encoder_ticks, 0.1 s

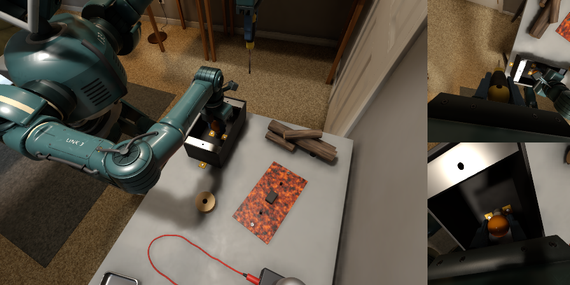R joints 88 11 -94 91 -92 86 12, 432 18 54, 0 -1 -100, 92 -39 0, 40. L joints 122 35 -106 76 -66 100 28, 514 219 282, -1 0 -100, -20 -98 0, 33. Torso joints 302. Base. Camera 587 -409 628, -22 52 -82, 97 23 -11
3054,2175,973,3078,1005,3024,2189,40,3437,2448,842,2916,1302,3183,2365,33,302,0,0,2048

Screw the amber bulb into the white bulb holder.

3051,2171,976,3075,998,3027,2533,38,3437,2448,842,2915,1302,3183,2364,0,302,0,0,2048
